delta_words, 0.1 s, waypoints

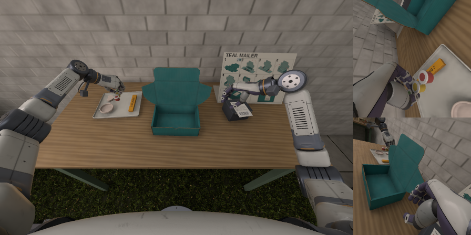R 231 394 415, -33 95 -1, -63 -21 75, 31, tips 15 24 124, 21 69 125, 4 70 125, -12 70 122, -27 72 110. L -346 478 598, -6 91 41, -99 0 -14, 12, tips 16 -31 124, 20 -56 125, 4 -60 125, -13 -55 121, -28 -55 109. Base. Head 0 50. Camera 1365, 0 77 64, 100 0 0

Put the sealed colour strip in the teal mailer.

R right 1 near 2 tipaway 0 open 1t500500500i500499500m500500500r500500500l500500500 L right 16 up 16 near 17 tipnear 1 cw 1 close 12t499491498i500506498m500504499r500500501l500500500 B500500500 E501500
